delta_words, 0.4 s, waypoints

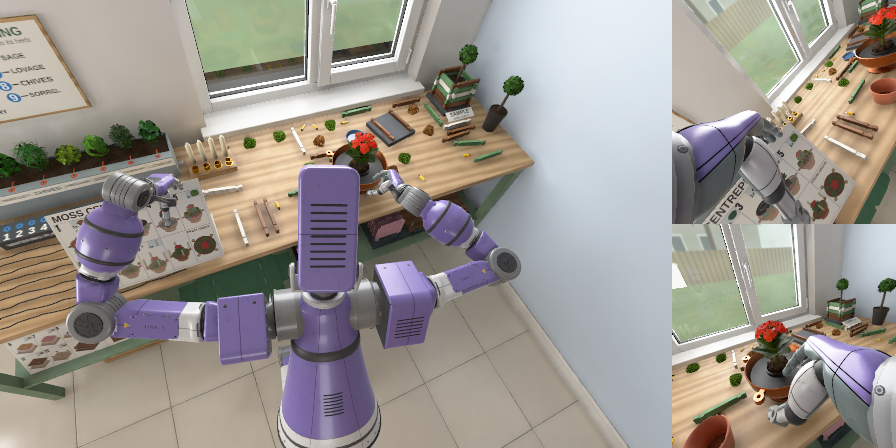R 213 925 752, -61 74 28, 34 -8 94, 33, tips 15 14 124, 15 80 125, 6 44 74, -10 40 66. L -374 814 553, -1 100 0, 2 0 -100, 96, tips 15 15 121, 21 -109 123, 4 -109 124, -13 -109 120. Base. Camera 1947, 8 84 53, 100 -9 0

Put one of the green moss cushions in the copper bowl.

R down 1 away 1 tipaway 0 open 1t500500500i500500500m500500500r500500500 L tipaway 0t500500500i500500500m500499500r500500500 B518489492
